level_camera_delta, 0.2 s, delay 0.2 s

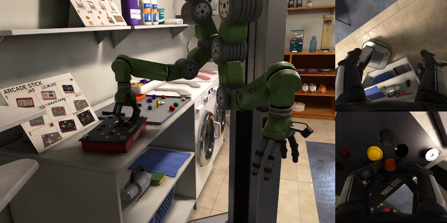R -202 404 1206, 0 100 0, 88 0 47, 34, tips 18 -26 147, 18 24 147, -18 24 147, -18 -25 147. L 298 401 734, 0 100 0, -79 0 -62, 126, tips 18 74 147, 18 -74 147, -18 -74 147, -18 74 147. Base. Camera 477, -1 29 96, 100 5 0

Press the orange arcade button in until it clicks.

R500497496500500500502t501500500i500501500m500501500r500499500 L500500500
